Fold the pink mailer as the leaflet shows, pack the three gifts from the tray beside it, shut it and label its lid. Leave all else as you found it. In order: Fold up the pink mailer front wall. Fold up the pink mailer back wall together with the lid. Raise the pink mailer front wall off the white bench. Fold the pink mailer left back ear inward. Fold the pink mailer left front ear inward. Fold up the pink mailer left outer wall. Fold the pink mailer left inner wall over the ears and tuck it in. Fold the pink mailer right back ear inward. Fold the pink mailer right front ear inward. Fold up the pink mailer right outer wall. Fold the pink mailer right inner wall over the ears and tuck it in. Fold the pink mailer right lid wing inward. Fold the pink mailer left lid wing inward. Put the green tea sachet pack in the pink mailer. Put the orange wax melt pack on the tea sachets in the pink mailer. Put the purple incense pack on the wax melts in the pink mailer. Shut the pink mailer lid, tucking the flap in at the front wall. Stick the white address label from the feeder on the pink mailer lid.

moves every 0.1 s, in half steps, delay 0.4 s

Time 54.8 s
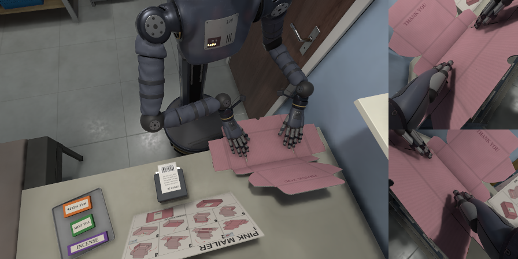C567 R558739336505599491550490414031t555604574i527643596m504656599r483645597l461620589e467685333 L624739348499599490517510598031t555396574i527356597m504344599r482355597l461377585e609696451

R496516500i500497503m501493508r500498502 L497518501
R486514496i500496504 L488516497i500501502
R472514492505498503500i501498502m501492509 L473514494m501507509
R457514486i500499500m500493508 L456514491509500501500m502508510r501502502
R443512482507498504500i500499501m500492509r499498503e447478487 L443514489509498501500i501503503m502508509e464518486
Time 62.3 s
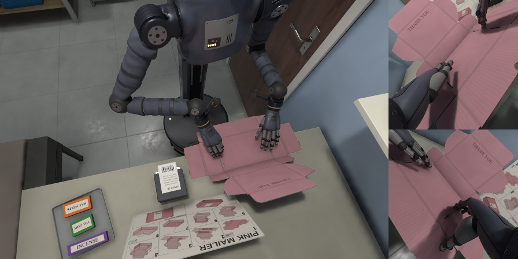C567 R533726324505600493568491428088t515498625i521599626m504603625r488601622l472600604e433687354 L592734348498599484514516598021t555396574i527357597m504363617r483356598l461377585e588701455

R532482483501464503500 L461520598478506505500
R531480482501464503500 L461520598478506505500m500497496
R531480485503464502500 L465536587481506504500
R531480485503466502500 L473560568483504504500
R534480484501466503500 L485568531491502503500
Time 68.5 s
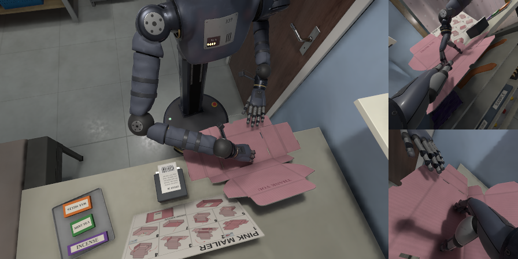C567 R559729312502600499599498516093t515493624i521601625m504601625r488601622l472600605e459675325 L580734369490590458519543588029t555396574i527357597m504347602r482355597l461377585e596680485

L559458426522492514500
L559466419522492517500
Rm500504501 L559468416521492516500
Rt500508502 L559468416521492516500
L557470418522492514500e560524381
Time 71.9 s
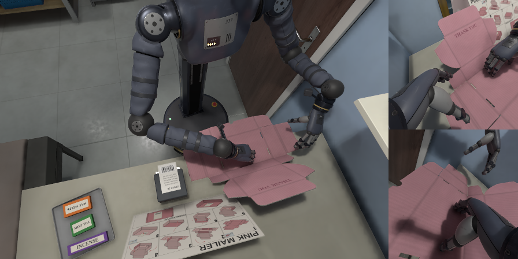C567 R559729312502600499599498516093t515493624i521601625m504601625r488601622l472600605e459675325 L617704329466594499498500600096t518512623i521394624m504394625r488393622l471394601e626690426

Lt543417463i505466474m500466486r497473485l493491493
Lt499417454i504478482m500472484r496471480l490483485
Lt479445468i502491491m500481485r497480484l491483483
Li501496496m500490491r498491492l495491490
Lt490493496m500495495r499496496
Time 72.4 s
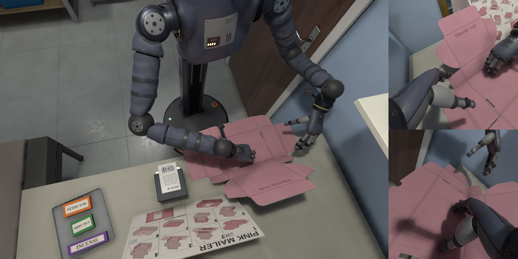C567 R559729312502600499599498516093t515493624i521601625m504601625r488601622l472600605e459675325 L617704329466594499498500600078t570467615i524375614m504373621r486383618l470394601e626690425

L502504497t496498499r500497497l499499498
L495510508498500499500t498499500i500500499
L487518525496500495500i500500499
L475530546493502493500t500499499i500500499
Rt500509502 L466538564491502492500i500496495e463514590
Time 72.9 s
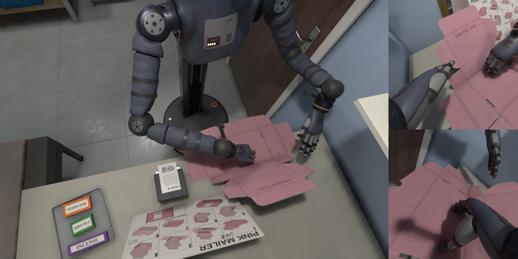C567 R559729312502600499599498516093t515493624i521601625m504601625r488601622l472600605e459675325 L617704329466594499498500600029t556397575i527359600m504347603r482356598l461380589e626690426

L461544575490502489500t501500499e453510606
L460544577490502489500e449500610
L460546577490504489500t499500500e446492610
L460546577490504489500
L460546577490502489500
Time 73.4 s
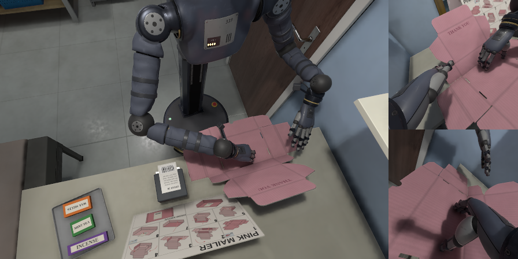C567 R559729312502600499599498516093t515493624i521601625m504600625r488601622l472600605e459675325 L610710341471596493499507600027t556396574i526361602m504347602r483355597l461380589e618693445

L458546576490502489500
Rt500508502 L458546576490504489500
Rt500508501 L457544574489504488500
L450542570490502489500
Rt500507501 L443540566489504491500
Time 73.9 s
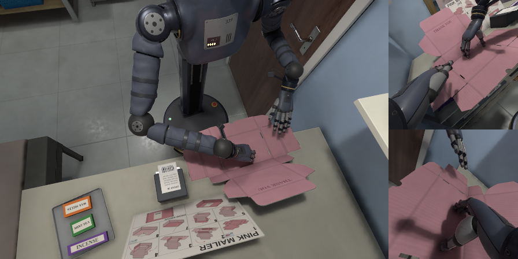C567 R559729312502600499599498516092t515493624i521601625m504601625r488601622l472600605e459675325 L598723364483597483503518598028t555396574i526360601m504347602r483355597l461380588e602687475

Rm500502502 L437540561488504492500
L432538558488504492500
L431538548490504494500
L434538536492504495500
R493530503503498507500t500508502 L449542512495504497500
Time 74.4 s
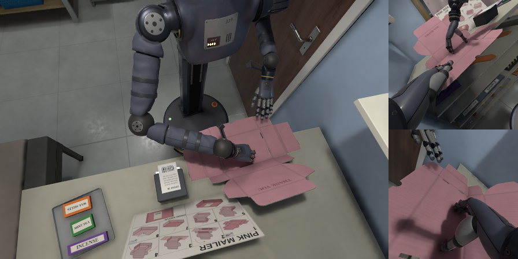C567 R559729312502600499599498516093t515493624i521601625m504601625r488601622l472600605e459675325 L585733382491596474508527596028t555396574i526360601m504347602r483355597l461379588e588671495

R492522505503496507500 L468546491
R493508507502492504500 L485536476
R495494511502490504500 L498520470
R496486509502490504500t500502500i500499500m501503500e500484488 L502508475
R498480506501492503500t500501500i500497501m501501499 L504502483
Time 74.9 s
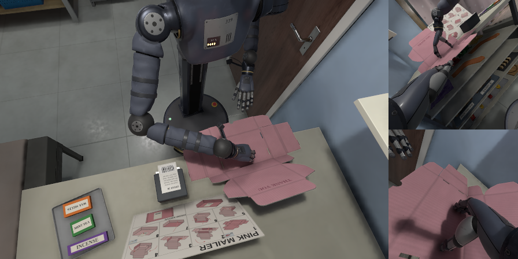C567 R559729312502600499599498517092t515494625i521601625m503601625r488601622l472600605e459675325 L569743392495594466513534593028t555396574i526360601m504347602r483355597l461379588e582668497

R498486503t500503500i499495501m500499499 L504502491
R499496502500498500500t500494499i500501500m500495499 L505502492
L507502493500502500500
Rm500498500 L511500490500504500500
L511500490500504500500
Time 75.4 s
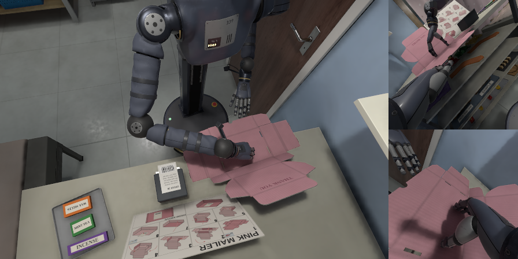C567 R558726314500600500597500524087t515500626i521599626m504605626r488601622l472600605e458672323 L568747386495594466513534593028t555396574i526360601m504347602r483355597l461379588e580673494

R500500500 L512500489
L512502489500504500500
L512502489
R502502497500502500500 L512500489500504500500
R502502494 L512500489
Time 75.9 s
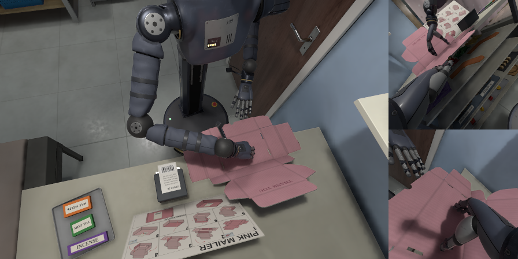C567 R558726314500600500597500525092t515494625i521600625m504600625r488601622l472600605e458672323 L570747383494594466515534593028t555396574i526359601m504347602r483355597l461379588e584675492

R503504488500506500500 L508502491500502500500
R504504483500508500500 L504502493500502500500
R504504486500508500500 L501500503
R504504491 L500502512
R500506496500502500500 L499510516497500501500
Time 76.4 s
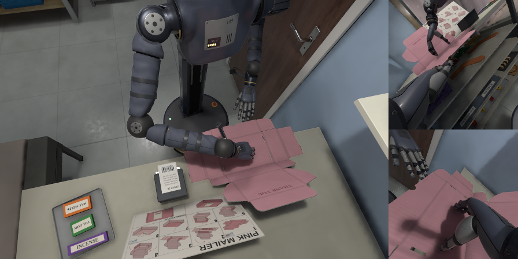C567 R558726312500600500597500523092t515494625i521600625m504600625r488601622l472600605e459672323 L574747380493594466518534592028t555396574i526359601m504346602r483355597l460379588e590677490

R501508498 L499520516492500502500
R500514500 L501524510492500502500
R500520500 L503522502492500502500
R500522500 L503514499
R497526501
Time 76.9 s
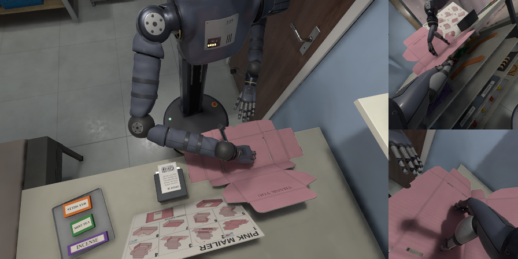C567 R559727310500600501598500519092t515494625i521600625m504600625r488601622l472600605e459673323 L574748382493593465518536592028t555396574i526359601m504347602r483355597l460379587e595675490

R496530500 L501502498
R496534500m499502501
Rm499503501
hold
Rt500504501m499505502 Ll500500499
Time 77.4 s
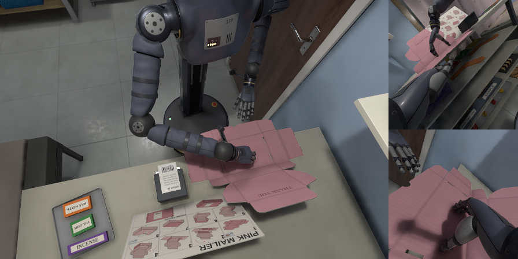C567 R559729310502600500598498519092t515492624i521600625m504599625r488601622l472600605e460674324 L574752383492591460518541590028t555396574i526359601m504347602r483355597l460378587e599675488

Rm499506502
Rt501505500
Rm499507502 Ll500500499
Rt501505501 L502500497i500501500
Rt501506501m499507502 L502498497l499496496
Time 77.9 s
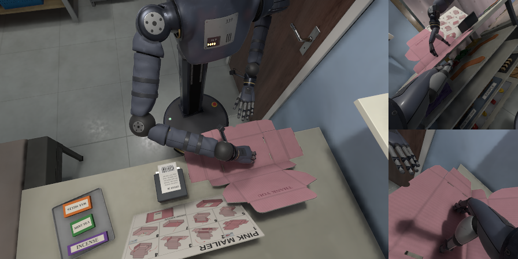C567 R560729310502600500598498519093t515491624i521600625m504598624r488601622l472600605e460674324 L574752383492591460518541590028t555396574i526359600m504347602r483355597l461380589e599676488

Rt501506502m498508502 L502496497i500497495
hold
Rt500507502m498508501 Li501495494
R496536500 L502502497l500500499
Rm498509500 L500504496500500500500
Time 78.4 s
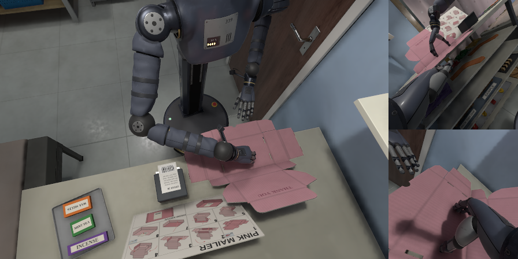C567 R559729310503600500598497519093t515492624i521600625m505599626r488601622l472600605e460674324 L574751383492591460518541590027t555396574i526361602m504347602r483355597l460379587e599675488

L502508489497500501500
L503512481i500497496l500500499
Rm498509500 L504514467494498501500l499497496
Rt501506501 L505512458493498503500
L509508453493498503500
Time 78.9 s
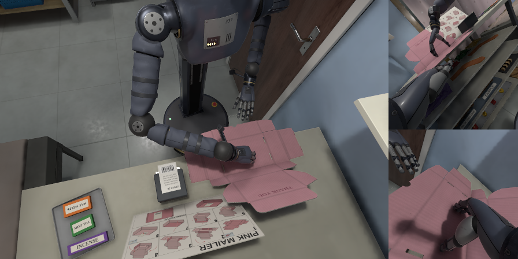C567 R559729310503600500598498519092t515493624i521600625m504600625r488601622l472600605e460674324 L574752383492591459518542589028t555396574i527360601m504347602r483355597l461380589e599676488

L510500454494500501500
L508484469
L504470486
Rm498509500 L502464494
L503462492r500499499
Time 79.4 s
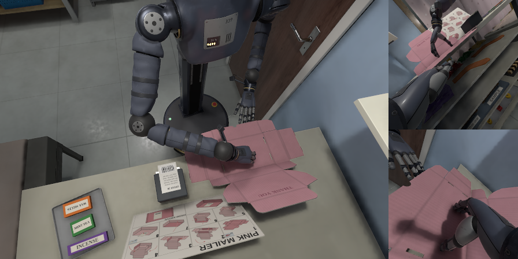C567 R559729310502600500598498519092t515494624i521600625m504600625r488601622l472600605e460674324 L575754373491588454516547587028t555396574i526360601m504347602r483355597l460380589e601682481

L504462486m500499498
Rt502505502 L505462482m500498497
Rt502504502 L505464477m500497496r500497497
L508466472500500500500m501497496r500496496e472510499
Rm500507501 L509466468504500498500m501496496r500495495e462518492
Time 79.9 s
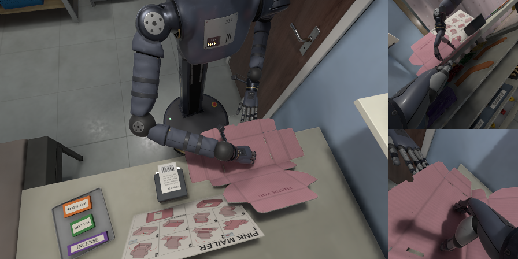C567 R559729310502600500598498519091t515494624i521600625m504601625r488601622l472600605e460674324 L576745371491589455517546587027t555396574i526360601m504349605r482357600l460380588e598681484

Rm500506501 L508468465507500497500m501495495r500496495e460524484
Rt502502500m501506501 L508472462509500497500r501495494
Rm502505501 L510476459512502496500m501494494r501495494
L514484457514502497500m501494493r501494493
Rt502501500m502504500 L514492457514500497500m500493492r500494493
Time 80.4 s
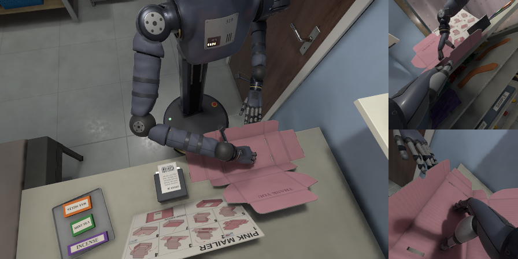C567 R560729310502600499598498518091t515495625i521600625m502603625r488601622l472600605e460674324 L578736364492591459516542589026t555396574i526359601m504351606r482359601l460379588e590684482

Rm502504500 L511498464511500498500m499493492r499496494
Rm503503500 L508502472510500499500r499500499l500498497
L506506483r499503503
Rt501501500m503502501 Lm497499498r499501502
Lr499501502
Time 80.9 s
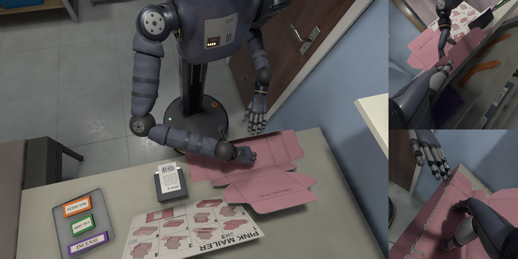C567 R560729309502600499598498518092t515494624i521600625m503602625r488601622l472600605e460674324 L580733356494595468518533593029t555396574i526359601m507345600r483352593l460379588e584693472

L500504496503498499500m496499499r499502503
Rt501500501m503501501 Lr500503504
Lm495500499
Rm503500501 L503506495m495500500r500502502
Lm495501500
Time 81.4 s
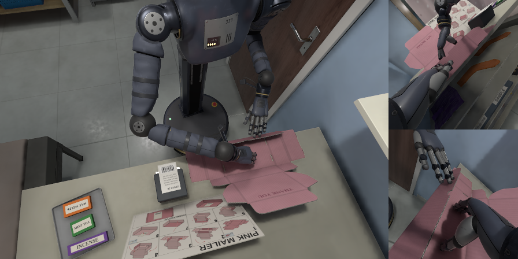C567 R560729309502600499598498518092t515494624i521600625m503602625r488601622l472600605e460674324 L580733355495595470518530594029t555396574i526359601m506344598r482353595l461379588e584694470

hold
Rm502499502 Lr500502502
L503506499m495500500
L500508507499500502500
Rt500499499m503498501 L495508518493500503500m496501501r499501501
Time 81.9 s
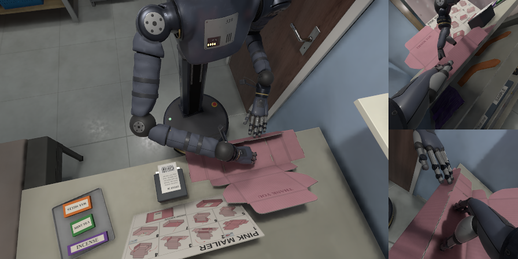C567 R560729309502600499598498518092t515494625i521600625m504602625r488601622l472600605e460674324 L580733355495595470518531593029t555396574i526359601m505344598r482355597l461379588e583694470

L490514534488500504500m497502502r500499499
L490518546485498505500
L495514549488498504500m499504505
Rt500501500m502498502 L505500544493500503500m499501502
L523468534503500499500m500501502
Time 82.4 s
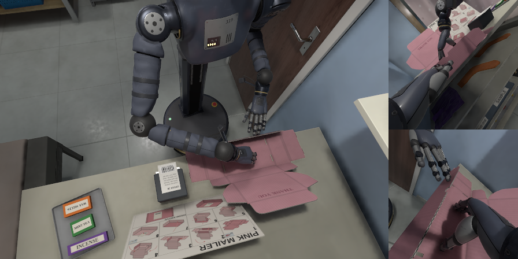C567 R560729309502600499598498518093t515493624i521600625m504602625r488601622l472600605e460674324 L579733359493593464518537591029t555396574i526359600m502344598r482356599l461379588e586690476

Rm502497502 L540438516513498499500i500501500m502500500e499480521
Rt500502501 L550434482518496505500m503499499e501516484
L557446451521494511500i501496495e522550440
Rt500502501 L560456429522492517500e541564410
L560464422522492517500e555560393
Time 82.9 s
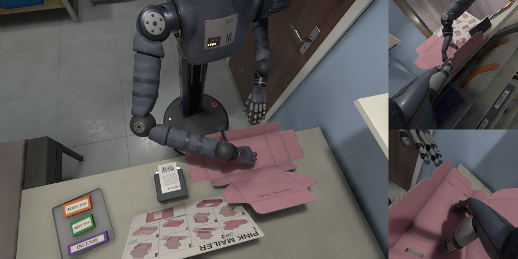C567 R560729309502600499598498518094t515492624i521600625m504602625r488601622l472600605e460674324 L584726369492592463516538591027t555396574i526361603m503347603r483356598l461379588e592679487

Rm502497502 L558468421521492516500i500497496
Rm501497502 L558468421519492515500i500501500
Rt500503501 L556466420519492515500
L557468418521492516500i500497496
Rm501496501 L559468419521490516500e552500382
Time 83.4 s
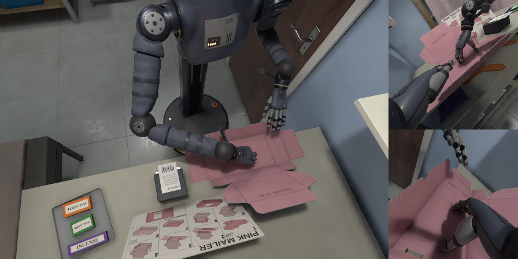C567 R560729309503600499598498518093t515492624i521600625m504601625r488601622l472600605e460674324 L597716354482596478506523597028t555396574i527359600m504346602r483356598l461379588e603693464

L557468423519490515500e544492388
L543474437514494511500
L529482455510496506500
Rt500504500 L515492476
L506498490
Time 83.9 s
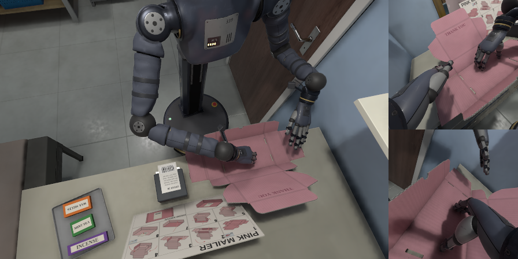C567 R560729310503600499598498518093t515492624i521600625m504601625r488601622l472600605e460674324 L612706334469595494496505600028t555396574i526360601m504346602r483356598l461379588e619695432

Rm501496502 L500504496500500500500
Rt500505501 L500502496
Lt501500500l499497497
Lt511508505i500501502m500503503
Rt500506501 Lt523532520i498513511m500513511r501505506l501500500
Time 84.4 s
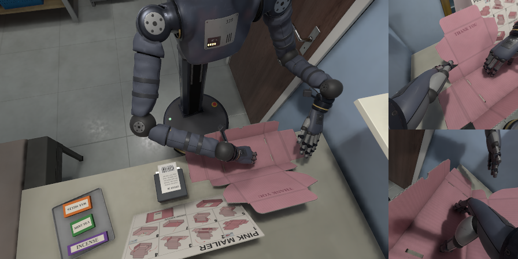C567 R560729310502600499598498518094t515492624i521600625m504601625r488601622l472600605e460674324 L616704328466594498494500600028t555396574i526360601m504346602r483356598l461379588e622693424

Lt513562538i496523518m500526518r502512511l504505506
Rm501495502 Lt479584544i496525517m499533516r504527519l507509510
Rt500506502 Lt446580530m499527511r504526515l509516514
Rm502494502 Lt451554511i498513506m500518505r503521510l507512510
Lt468527499m500511502r501512505
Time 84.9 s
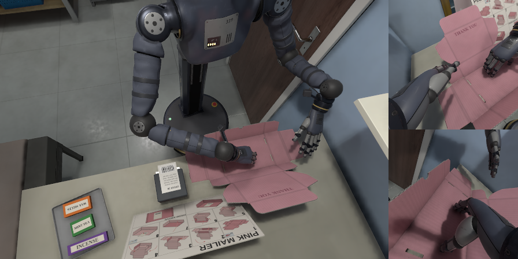C567 R560729310502600499598498518094t515492624i521600625m504601625r488601622l472600605e460674324 L616704328466594498494500600045t576427595i524372612m504361614r484361604l462378587e622693424

Lt487512497l502504503
Rt500507501 L502504494t493497500i500505502m500507501r500507501l501504503
Rm501494502 L510512480500496507500t496488500i500512501m500513500r500513500l501509504
L521522464499492516500t498488500i500511501m500512500r500512500l501509504
Rt500507502m501493502 L537532443497488524500t499489500i500511500m500512500r500512500
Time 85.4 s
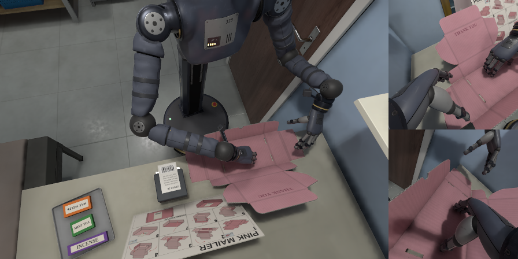C567 R560729310502600499598498518093t515493624i521600625m504601625r488601622l472600605e460674324 L616704328466594498494500600096t518511624i521394624m504394625r488393622l471397603e622693424

L547540428495486530500t500495500i500511500m500511500r500511500l500508503
L548546422496484533500t500494500i500504500m500505500r500505500l500508502
L543550426496484533500i500504500m500504500r500504500
Rm501493502 L518564443497488524500t500497500i500501500m500501500
Rt500507501 L492574461500494512500t500491500i500505500m500503500
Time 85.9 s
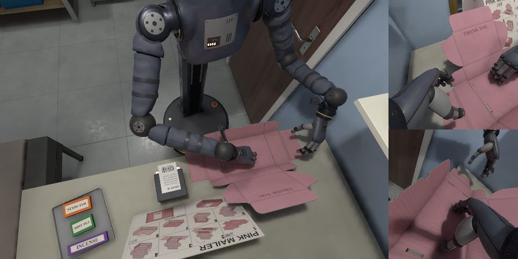C567 R560729310502600499598498518093t515493624i521600625m504601625r488601622l472600605e460674324 L622709318451587493487501599069t515495624i521411626m504411625r488411622l472407608e621693416

L468558479501498503500t500498500i501500500m500501500
Rt500508501m501492502 L458530492t500502500i500501500m500501500
L461506508t500504500
L475492524
L483484530
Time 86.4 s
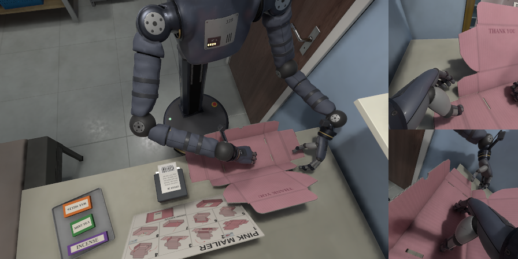C567 R560729310503600499598498518093t515492624i521600625m504601625r488601622l472600605e460674324 L624724305437576487479499598056t515487624i521416626m504416625r488415622l472413609e616693406

L482480529
Rt500509502 L477478525
Rm502492502 L470480521i501500500e484512525
L464484515
Rt500510502m502491502 L460486510
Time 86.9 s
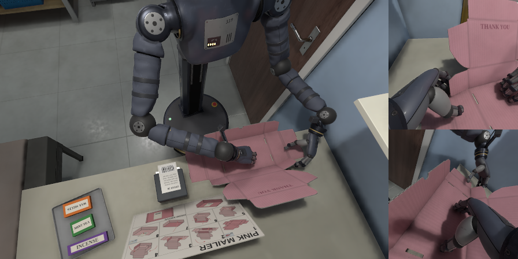C567 R560729310503600499598498518094t515492624i521600625m504601625r488601622l472600605e460674324 L616721312438577486478500598060t515490624i520415626m504416625r488415622l472413609e613697414

L457490503
L457496496499500502500i501501499
L456502491494500501500
L457506486491500499500
Rt500510502 L466510486489500498500
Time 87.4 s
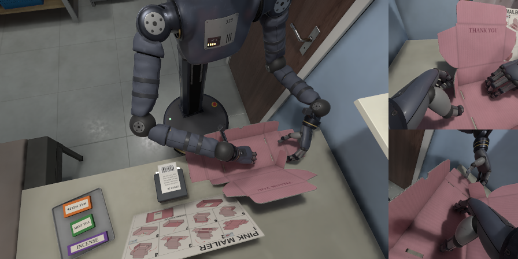C567 R560729310503600499598498518093t515492624i521600625m504601625r488601622l472600605e460674324 L607717316438577486478500598060t515491624i521415626m504416625r488415622l472413609e608700419

Rm501490502 L478510486492500497500i500500501
Rt500510502 L489506491496502500500
hold
Rt500511502 L502504497500500500500
hold
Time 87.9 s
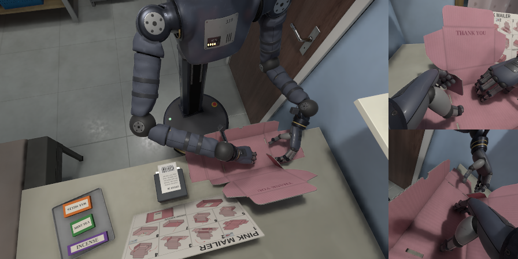C567 R560729310503600499598498518093t515493624i521600625m504601625r488601622l472600605e460674324 L597718313439576480478508597060t515491624i521416625m504416625r488415622l472413609e602702420

hold
hold
Rt501512502m501489501
Li500499500
L500506496
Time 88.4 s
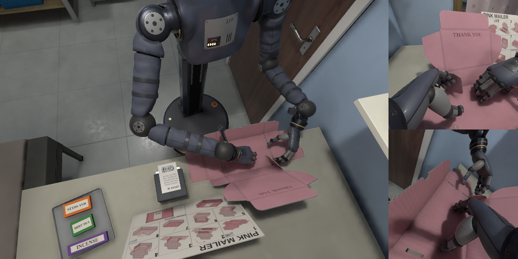C567 R560729310502600499598498518093t515493624i521600625m504601625r488601622l472600605e460674324 L597718313438576480478508597060t515491624i521416626m504416625r488415622l472413609e602702420

hold
Rt501513503
hold
Rm502488502
L502502497
L513498501506500502500
Rt500511502 L529494507511500502500
L552498507511500502500
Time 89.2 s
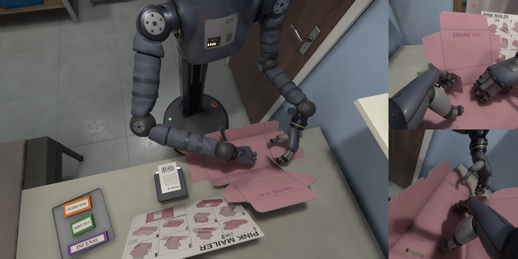C567 R560729310502600499598498518093t515493625i521600625m504601625r488601622l472600605e460674324 L597718313438576480478508597060t515491624i521416626m504416625r488415622l472413609e602702420

Rt500510502 L567504507511498502500
Rm501487502 L569514518506492502500
L564524534502484501500
Rt500510502 L558528558500474500500e483510567
L550526577500468500500e467512588
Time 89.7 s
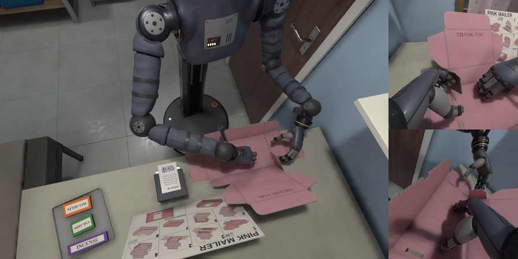C567 R560729310502600499598498518093t515493625i521600625m504601625r488601622l472600605e460674324 L606717315437576485478501597060t515491624i521415626m504416625r488415622l472413609e608700419

Rt500510501 L538526589501468498500e459508597
Rt500509501 L525522587503472499500e455502592
L495514571502484501500
L467506548
Rt500510502 L453502515
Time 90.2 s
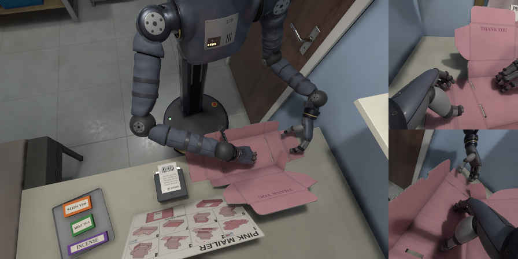C567 R560729310503600499598497518093t515492624i521600625m504601625r488601622l472600605e460674324 L621723332442577471456500590060t515491624i521415626m504416625r488415622l472413609e604701438

L454500487
Rt500511502 L473494468
Rm502487501 L495488459
L502484456
L497482457
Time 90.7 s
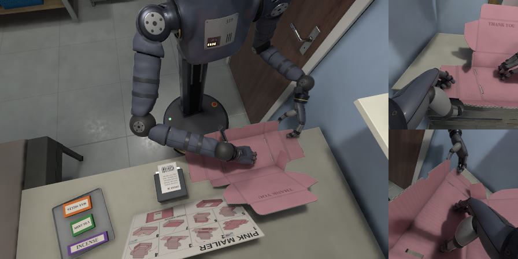C567 R560729310503600499598497518093t515492624i521600625m504601625r488601622l472600605e460674324 L613725343445576467449500586060t515491624i521415626m504416625r488415622l472413609e594701450

L487482458
Rt500512503 L481482459t501498500
L473486464
Rt501513503 L468488468t502498500e496504481
L465492473e504500491
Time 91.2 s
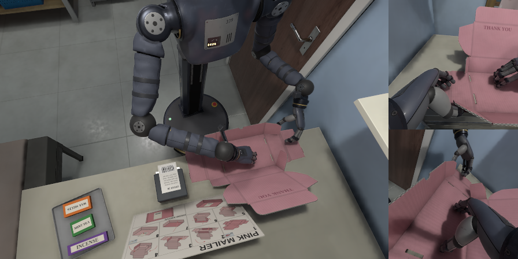C567 R560729310503600499598498518094t515492624i521600625m504600625r488601622l472600605e460674324 L612720334444576468449500586062t514492624i521415626m504416625r488415622l472413609e596703440

L461496480e499500494
L458502485500504500500t503498500
Rt500512502m501487502 L455504488500510500500
L465506492500512500500
L478506493500512500500t502500500
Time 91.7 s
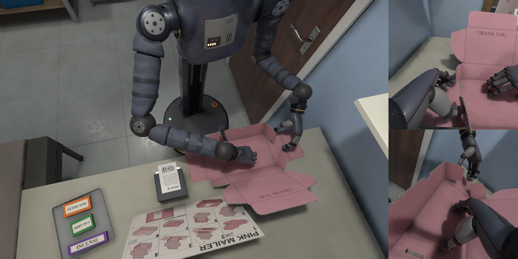C567 R560729310502600499598498518093t515493624i521600625m504601625r488601622l472600605e460674324 L603717326444577468450500586060t514491624i521415626m504416625r488415622l472413609e595704435

L489504495t501501500
hold
Lt500502501
hold
hold
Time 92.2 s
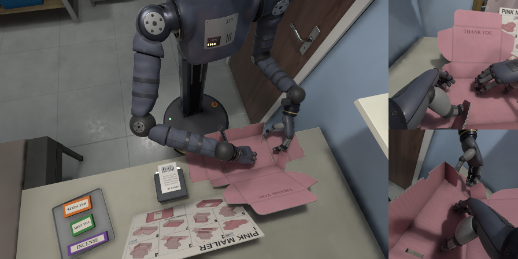C567 R560729310502600499598498518093t515493624i521600625m504600625r488601622l472600605e460674324 L595717324442577472457500591058t516489624i521415626m504416625r488415622l472413609e595704434

Rt500511502 Lt500501500
Lt499501500
Lt499502499
L502504497
L513500499502494501500
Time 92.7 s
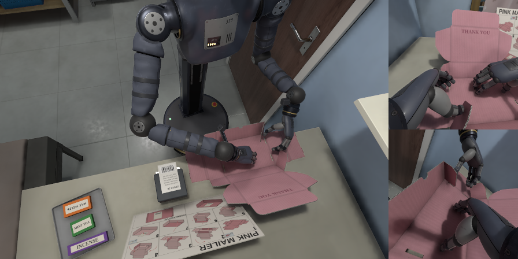C567 R560729310503600499598498518093t515493624i521600625m504600625r488601622l472600605e460674324 L595717324442577472457500590060t516490625i521415626m504416625r488415622l472413609e595704434

L528496501502486501500
L548498507500488500500
L562502514500492500500t499505500i500496500m500496500r500496500l501498501
Rt501511502 L571504522t499513500i500488500m500487500r500488500l500489497
L574504529t500518499i500482499m500481500r500482500l500484494
